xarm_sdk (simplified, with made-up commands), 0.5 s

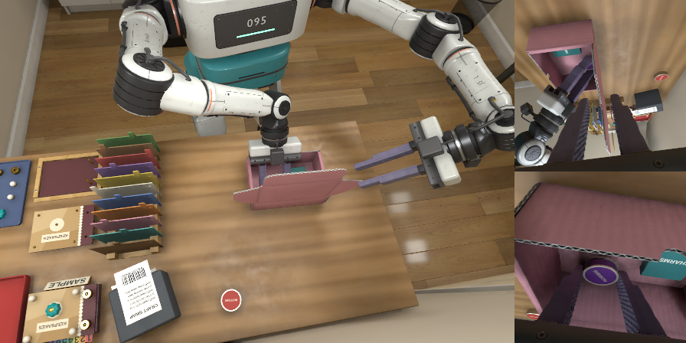R 490 -53 23, 58 -13 -81, 22 98 0, 47. L 561 106 213, -19 -72 -67, 97 -22 -3, 30. Base. Camera 709 -229 791, -36 19 -91, 34 94 6
right.set_servo_cartesian([489.5, -53.4, 23.2, 179.9, 36.3, 167.2])
right.set_gripper_position(314)
left.set_servo_cartesian([561.2, 105.6, 212.9, -177.3, 48.0, 79.1])
left.set_gripper_position(202)
base.move(0.0, 0.0, 0.0)

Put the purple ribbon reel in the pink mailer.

right.set_servo_cartesian([489.9, -53.9, 19.3, 180.0, 36.0, 167.3])
right.set_gripper_position(388)
left.set_servo_cartesian([560.9, 105.7, 212.7, -177.3, 48.0, 79.1])
